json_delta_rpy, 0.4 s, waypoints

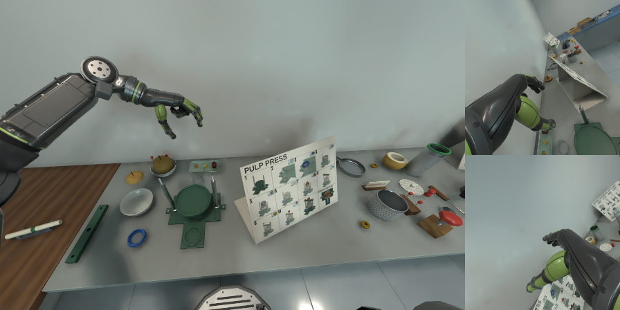R 215 -441 618, 83 52 -19, 54 -84 8, 96, tips 15 -12 123, 21 106 124, 4 106 125, -13 107 122, -28 104 102. L 515 100 364, -11 -33 -94, -28 91 -29, 72, tips 15 -3 124, 23 -90 125, 6 -90 125, -10 -40 66, -21 -39 59. Base. Camera 104 -8 626, 73 -6 -68, -8 -100 0

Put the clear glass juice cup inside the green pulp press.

{"right": {"position": {"x": 0.0, "y": 0.2, "z": 0.2}}, "left": {"position": {"x": 37.7, "y": 10.4, "z": -74.1}, "rotation": {"roll": 11.9, "pitch": -15.4, "yaw": -18.4}, "thumb": {"thumb_x": 0.1, "thumb_y": 0.1, "thumb_z": 0.0}, "index": {"index_x": 0.8, "index_y": -0.2, "index_z": 0.0}, "middle": {"middle_x": 0.0, "middle_y": 0.2, "middle_z": 0.0}, "ring": {"ring_x": -0.2, "ring_y": -0.3, "ring_z": 0.6}, "little": {"little_x": 0.2, "little_y": 0.0, "little_z": 0.0}}}
